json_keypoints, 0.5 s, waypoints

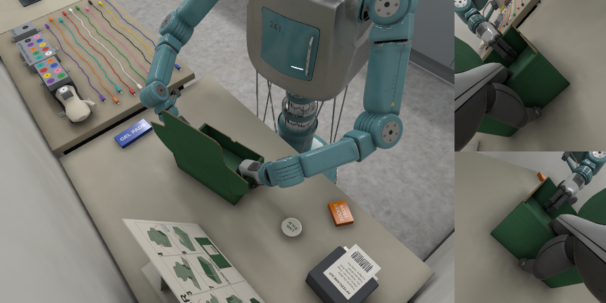R 493 -101 815, 6 10 -99, -5 99 9, 5, tips 16 39 123, 21 59 123, 5 60 124. L 481 128 817, 7 -8 -99, -5 100 -9, 5, tips 16 -39 123, 21 -58 124, 5 -59 124. Base. Camera 867 464 1700, -40 -43 -81, -66 75 -8
{"right": {"points": [485.3, -112.5, 934.5, 493.5, -113.5, 814.1, 492.1, -88.4, 816.5], "thumb": [15.9, 38.9, 122.9], "index": [21.1, 58.7, 123.5], "middle": [4.5, 59.6, 123.7]}, "left": {"points": [472.0, 137.8, 935.8, 480.0, 140.5, 815.5, 481.2, 115.5, 817.6], "thumb": [15.6, -38.6, 123.1], "index": [21.2, -58.1, 124.1], "middle": [4.5, -59.2, 124.0]}, "base": [0.0, 0.0, 0.000]}

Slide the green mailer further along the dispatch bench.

{"right": {"points": [484.1, -110.6, 932.7, 492.3, -109.6, 812.6, 491.3, -89.7, 814.3], "thumb": [16.4, 41.0, 121.9], "index": [21.0, 56.8, 123.0], "middle": [4.4, 57.9, 122.9]}, "left": {"points": [470.5, 137.8, 927.0, 478.8, 138.1, 806.8, 479.7, 118.2, 808.5], "thumb": [16.7, -49.1, 118.9], "index": [20.4, -51.9, 122.2], "middle": [4.6, -57.3, 123.5]}, "base": [4.5, -1.1, 0.006]}
